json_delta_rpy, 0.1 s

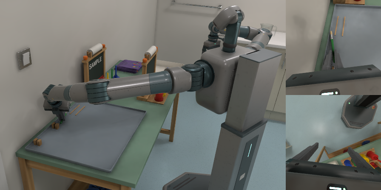R 423 -383 992, 0 0 -100, 0 100 0, 128. L 635 634 796, 37 -33 -87, -65 -76 0, 10. Base. Camera -676 1199 1671, 66 -59 -46, -64 -76 6

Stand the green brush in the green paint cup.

{"left": {"position": {"x": -3.7, "y": -15.1, "z": 14.5}, "rotation": {"roll": 1.6, "pitch": 0.6, "yaw": -3.6}, "grip": 0.05}}
